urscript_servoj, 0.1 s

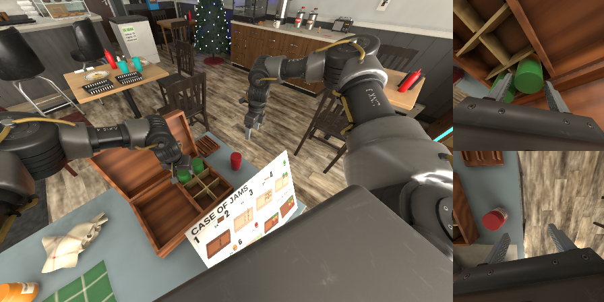R joints 106 42 -120 86 -71 13 -76, 568 -388 180, 0 0 -100, 49 -87 0, 79. L joints 93 -2 -113 84 -60 -5 -31, 547 -24 104, 19 -10 -98, 47 88 0, 66. Torso joints 780. Base. Head -26 49. Camera 121 -34 673, 59 -29 -75, -43 -90 0
servoj([1.8422, 0.7274, -2.0976, 1.4941, -1.2416, 0.2306, -1.3263]) # right
rq_move(71) # right
servoj([1.6227, -0.0403, -1.9807, 1.4645, -1.0534, -0.0955, -0.5445]) # left
rq_move(101) # left
set_torso([0.780])
set_base([0.000, 0.000, 0.0000])
set_head([-0.4486, 0.8494])

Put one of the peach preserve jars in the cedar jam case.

servoj([1.6730, -0.0140, -1.9470, 1.5243, -1.0930, -0.0726, -0.5095]) # left
rq_move(89) # left
